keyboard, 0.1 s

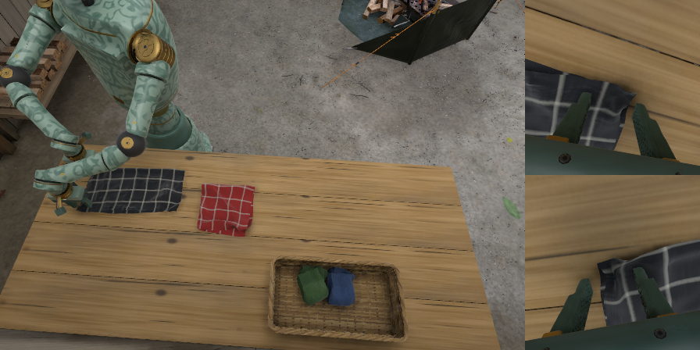R -694 1092 610, -1 100 0, 100 1 3, 50. L -697 1090 455, 0 100 0, -100 0 -1, 50. Base. Camera 1900, 1 88 48, 100 -1 0

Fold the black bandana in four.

R> r1 L> d1 r1
